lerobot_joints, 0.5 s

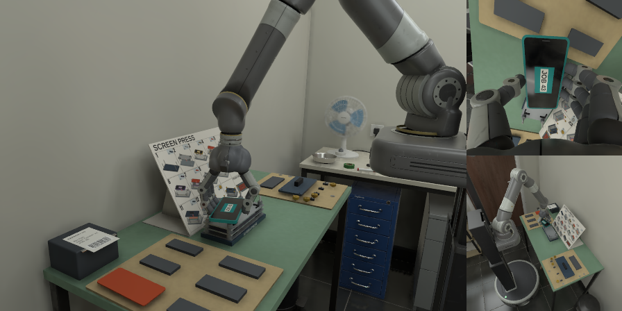R joints -34 38 -11 114 5 32 -11, 507 207 120, 1 0 -100, 96 28 1, 70, tips 0 -48 175, 30 45 178, 0 45 178, -30 45 178. Torso joints 877. Base. Camera 89 968 481, 46 -85 -24, -88 -48 2
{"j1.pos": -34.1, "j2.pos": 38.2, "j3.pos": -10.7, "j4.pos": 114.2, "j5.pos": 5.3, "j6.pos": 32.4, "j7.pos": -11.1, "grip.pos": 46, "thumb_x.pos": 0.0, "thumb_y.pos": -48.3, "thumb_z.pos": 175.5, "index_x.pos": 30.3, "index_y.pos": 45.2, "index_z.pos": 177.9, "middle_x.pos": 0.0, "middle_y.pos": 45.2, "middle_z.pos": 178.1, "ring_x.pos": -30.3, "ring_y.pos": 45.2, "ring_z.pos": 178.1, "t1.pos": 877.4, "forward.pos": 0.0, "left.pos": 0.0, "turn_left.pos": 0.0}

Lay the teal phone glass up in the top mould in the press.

{"j1.pos": -24.9, "j2.pos": 39.1, "j3.pos": -13.5, "j4.pos": 114.7, "j5.pos": 9.8, "j6.pos": 31.7, "j7.pos": -8.9, "grip.pos": 37, "thumb_x.pos": 0.0, "thumb_y.pos": -37.0, "thumb_z.pos": 173.7, "index_x.pos": 30.3, "index_y.pos": 38.6, "index_z.pos": 177.1, "middle_x.pos": 0.0, "middle_y.pos": 38.7, "middle_z.pos": 177.3, "ring_x.pos": -30.3, "ring_y.pos": 38.6, "ring_z.pos": 177.3, "t1.pos": 877.4, "forward.pos": 0.0, "left.pos": 0.0, "turn_left.pos": 0.0}
